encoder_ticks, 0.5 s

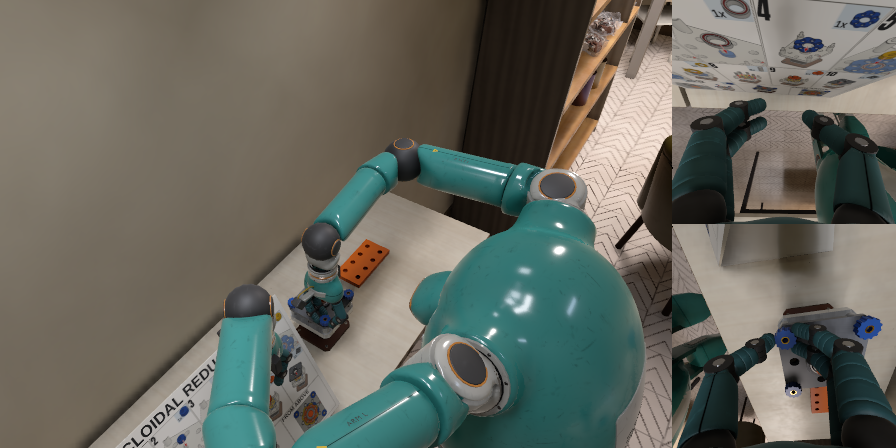R joints 97 21 -74 96 87 -89 100, 365 82 126, -1 0 -100, 100 -9 -1, 16, tips 0 -17 146, 12 16 147, -12 15 147. L joints 125 103 -110 134 -74 79 -40, 314 322 218, -1 -1 -100, -1 -100 1, 39, tips 0 29 145, 12 -27 147, -12 -27 147. Torso joints 473. Base. Camera -83 642 1082, 43 -59 -69, -82 -58 -2
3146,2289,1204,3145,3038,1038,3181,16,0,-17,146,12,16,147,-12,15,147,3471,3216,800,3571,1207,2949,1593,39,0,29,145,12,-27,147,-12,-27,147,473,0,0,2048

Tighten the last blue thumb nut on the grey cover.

3148,2290,1203,3145,3037,1039,2752,28,0,-25,145,12,23,147,-12,22,146,3471,3215,800,3570,1207,2949,1593,39,0,29,145,12,-27,147,-12,-26,146,473,0,0,2048
